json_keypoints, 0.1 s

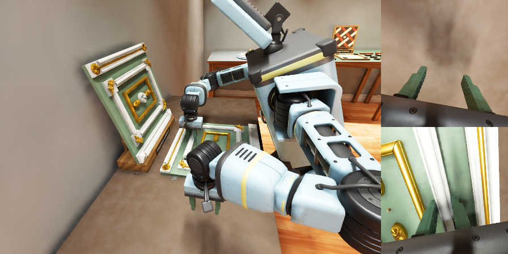R 430 46 52, 0 3 -100, 100 0 0, 25. L 298 452 98, 0 0 -100, 100 -1 0, 63. Base. Camera 244 794 623, 21 -81 -54, -98 -22 -5
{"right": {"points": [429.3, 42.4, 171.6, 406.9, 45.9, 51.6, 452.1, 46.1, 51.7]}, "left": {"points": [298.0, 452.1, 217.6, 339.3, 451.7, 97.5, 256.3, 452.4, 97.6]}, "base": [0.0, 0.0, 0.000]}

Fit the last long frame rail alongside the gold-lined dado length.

{"right": {"points": [429.2, 42.4, 166.2, 412.0, 46.1, 46.2, 447.0, 46.1, 46.3]}, "left": {"points": [297.9, 452.1, 217.6, 339.3, 451.6, 97.6, 256.2, 452.3, 97.7]}, "base": [-0.1, 0.1, 0.000]}
